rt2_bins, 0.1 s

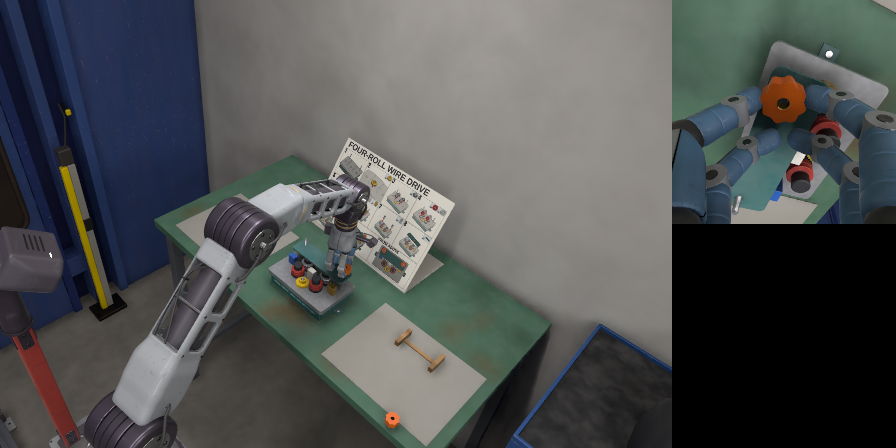R 952 76 114, 0 1 -100, -92 -38 0, 27, tips 18 -22 147, 18 21 146, -18 10 143, -18 -10 144. Base. Camera 132 -569 1156, 59 48 -65, 69 -72 9

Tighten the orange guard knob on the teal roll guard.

0 128 128 128 128 128 126 231 128 128 128 128 128 128 128 128 128 128 128 128 128 128 128
